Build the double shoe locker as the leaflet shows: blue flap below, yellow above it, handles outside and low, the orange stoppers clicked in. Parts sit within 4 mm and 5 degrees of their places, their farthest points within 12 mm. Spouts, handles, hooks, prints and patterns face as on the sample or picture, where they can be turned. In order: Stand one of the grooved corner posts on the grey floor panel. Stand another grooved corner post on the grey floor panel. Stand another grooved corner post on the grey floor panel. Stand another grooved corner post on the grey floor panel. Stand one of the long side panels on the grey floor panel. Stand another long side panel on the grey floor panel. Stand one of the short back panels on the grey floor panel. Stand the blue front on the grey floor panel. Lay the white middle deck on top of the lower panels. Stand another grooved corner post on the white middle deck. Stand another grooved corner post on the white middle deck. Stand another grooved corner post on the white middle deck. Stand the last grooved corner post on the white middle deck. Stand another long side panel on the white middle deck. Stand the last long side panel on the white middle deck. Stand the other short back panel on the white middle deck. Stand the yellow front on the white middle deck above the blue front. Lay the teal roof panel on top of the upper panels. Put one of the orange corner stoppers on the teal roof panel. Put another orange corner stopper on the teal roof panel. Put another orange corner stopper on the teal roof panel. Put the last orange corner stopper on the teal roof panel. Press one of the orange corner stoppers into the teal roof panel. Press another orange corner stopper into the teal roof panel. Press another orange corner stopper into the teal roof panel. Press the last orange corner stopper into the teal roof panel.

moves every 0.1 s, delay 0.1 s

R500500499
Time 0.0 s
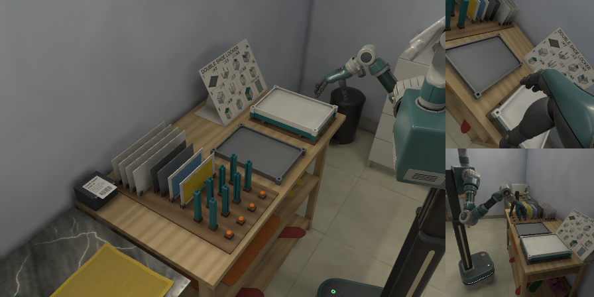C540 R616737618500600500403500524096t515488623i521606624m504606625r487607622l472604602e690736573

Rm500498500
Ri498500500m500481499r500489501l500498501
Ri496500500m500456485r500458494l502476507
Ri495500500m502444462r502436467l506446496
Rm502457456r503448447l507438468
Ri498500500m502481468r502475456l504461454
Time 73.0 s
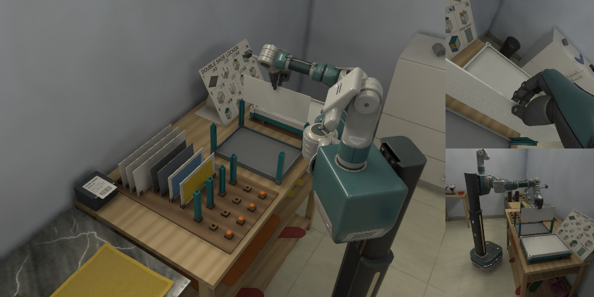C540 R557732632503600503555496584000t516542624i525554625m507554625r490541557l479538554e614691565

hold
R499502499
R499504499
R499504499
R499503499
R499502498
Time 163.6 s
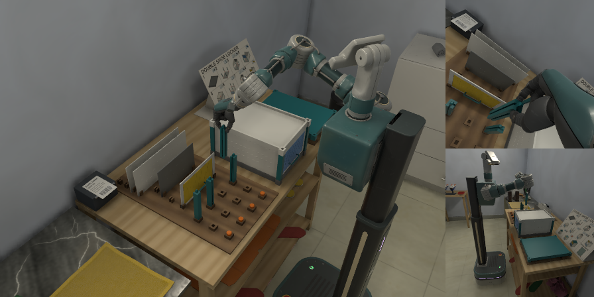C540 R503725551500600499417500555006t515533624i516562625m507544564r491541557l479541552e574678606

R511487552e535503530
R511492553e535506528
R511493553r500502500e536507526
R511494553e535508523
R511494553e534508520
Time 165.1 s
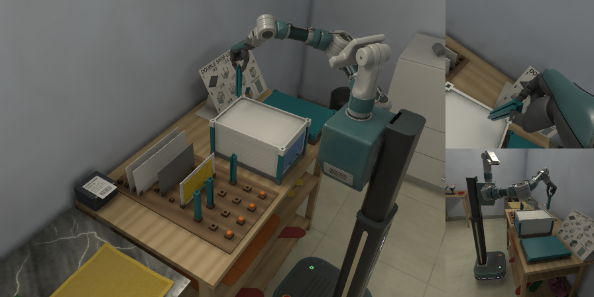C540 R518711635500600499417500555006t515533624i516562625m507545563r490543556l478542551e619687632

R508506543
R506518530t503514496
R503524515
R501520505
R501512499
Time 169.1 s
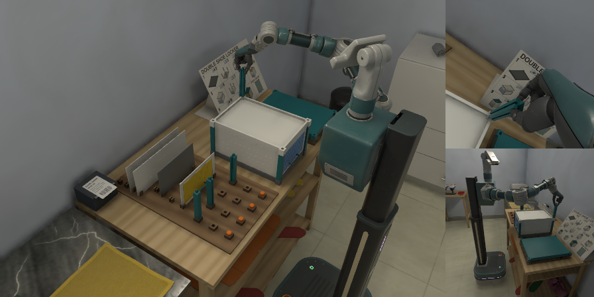C540 R523727654500600500417500556004t515535623i515563625m507545563r490543556l478542551e625695635

Rt500499500i500502500
R501500497i500502500
Rt500498500i500502500
Rt500489500i500509500m500499504r500498503l501499503
Rt500487501i500510500m500498507r500499503
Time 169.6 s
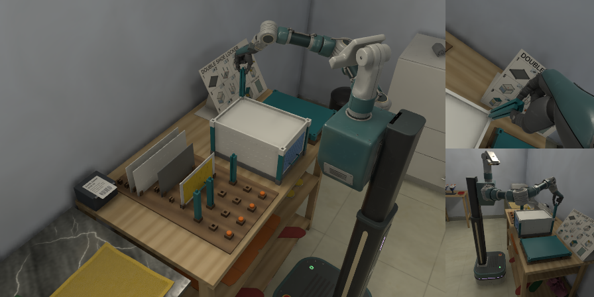C540 R523727654501600500417501556008t515532624i515566625m507545563r490543556l478542551e625695635

Rt500490501i500507500m500498508r500498506l501498506
R500497499t500496500i500501500m500500506l500499504
R499489499t500499500i500498500m500501505
R499478498r500500502l500500502e496489498
R498465494500498500500r500500502e493485497
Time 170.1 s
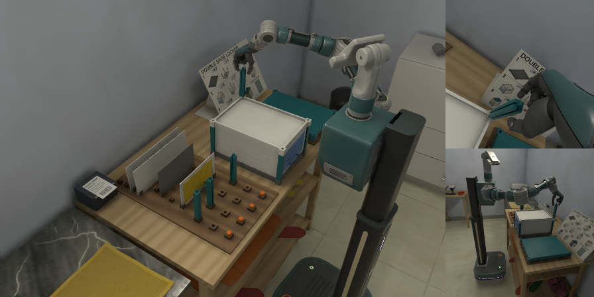C540 R523725654501600500417501556023t515521624i515574625m507543572r490541562l478540557e625695634

R496460487500496500500e492483496
R492475470500490500500r500500502l501500501e493490497
R488496455500485500500l501500501
R487512447500482500500
R486517447500482500500r500499501l500500501
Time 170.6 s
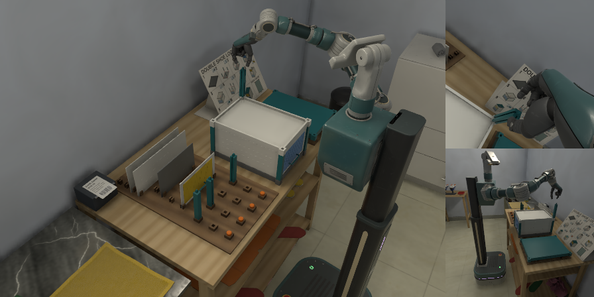C540 R520713644501600500411501545024t515520624i515573625m507544574r490541565l479539559e622689633

R487519447500482500500
R487519447500482500500e490509500
R487519446499481500500e488507499
R487520447499481500500
R487520447500482500500
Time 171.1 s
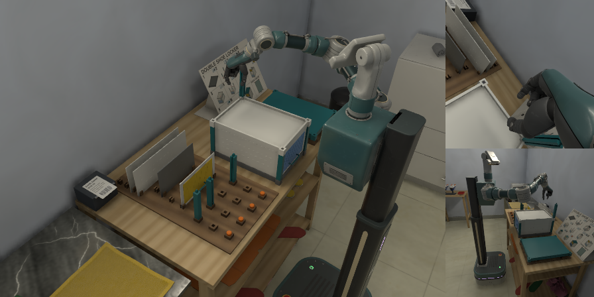C540 R513722617501600500401501514024t515520624i515573625m507544574r490540566l479539559e616693633

R486519447500482500500
R486518447500482500500
R487519447499482500500e476509493
R487519447499482500500e474508491
R487519447499482500500
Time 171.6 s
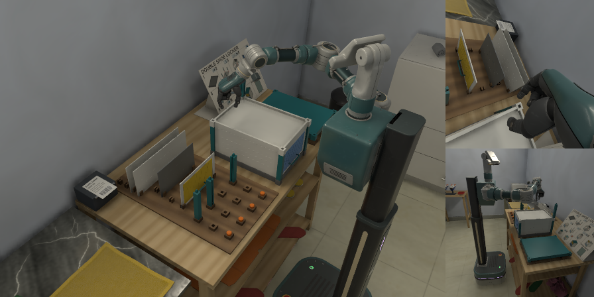C540 R506732590501600500402501482024t515520624i515573625m507544574r490540566l479539560e604697630

R487519447500482500500
R487519448500482500500
R487520447500482500500
R487519447500482500500e468513480
R487519447500481500500e467511477
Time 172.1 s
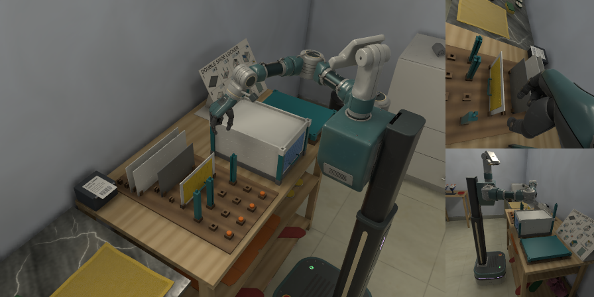C540 R500742564501600500413501452024t515520624i515573625m507544574r490540566l479539560e588703623

R487519448499482501500e467513474
R487520449499482500500e470516473
R487518451500483500500e469515469
R489515457500485500500e475513472
R492513464500488501500e480510476
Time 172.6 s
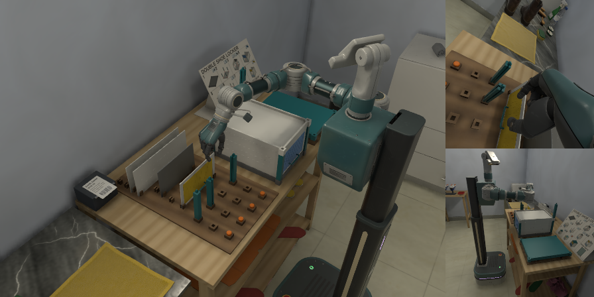C540 R493752538501600500433501426024t515520624i515573625m507544574r490540566l479539560e571709609

R494509474500491501500
R496507481500494500500
R498504489500497500500
hold
hold
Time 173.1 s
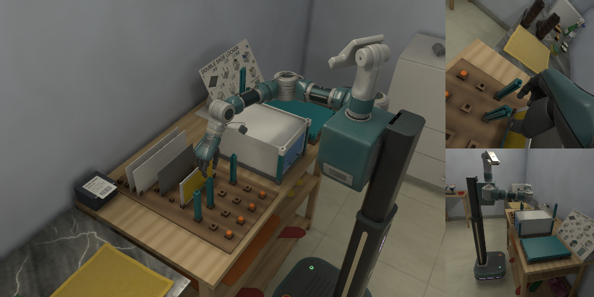C540 R490757525501600500444501417024t515520624i515573625m507544574r490540566l479539560e564713600

hold
hold
hold
R501500500
R501501501
hold
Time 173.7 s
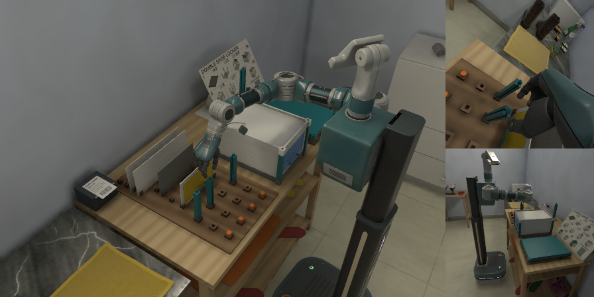C540 R490757525501600500444500417024t515520624i515573625m507544574r490540566l479539560e564713600

hold
hold
R500507499
R500514499499500501500
R501520499
R501521500
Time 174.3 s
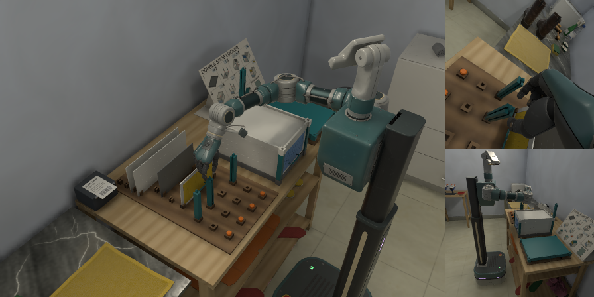C540 R490761525500600499444499417024t515520624i515573625m507544574r490540566l479539560e564715600

R501518499
R500513499500500501500
R501506499
R501502499
hold
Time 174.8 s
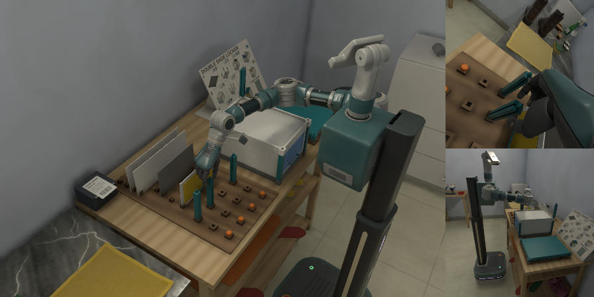C540 R490768525499600499444499417024t515520624i515573625m507544574r490540566l479539560e565720600

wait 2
Rt500503500i499497500
Rt500505500i499495500
Rt500505500i500495500
Rt500505500i500494500
Rt500504500i500494500
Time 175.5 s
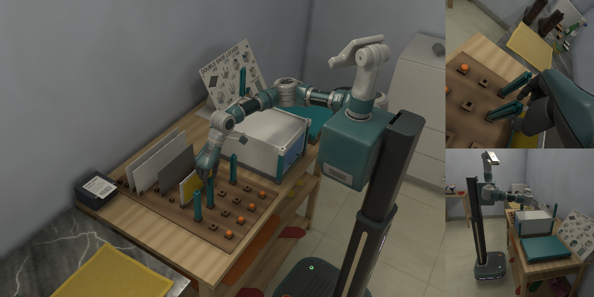C540 R490768525499600499444499417017t515525624i515569626m507544574r490540566l479539560e565720600

Rt500504500i500494500
Rt500504500i501494500
Rt500504500i501494500
Rt500504500i501494500
Rt500503499i500495499
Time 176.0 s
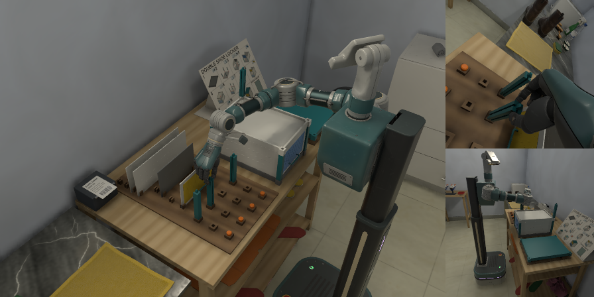C540 R490768525499600499444499417009t515529625i516562626m507544574r490540566l479539560e565720600

Rt501509497i501491496m500500498r500501498l500500498
Rt501515495i502486494m500500497r500500497
R500499500l501500497
R501492499t501515496m500500497r500500497
R501483499m500500497r500500497l501501498
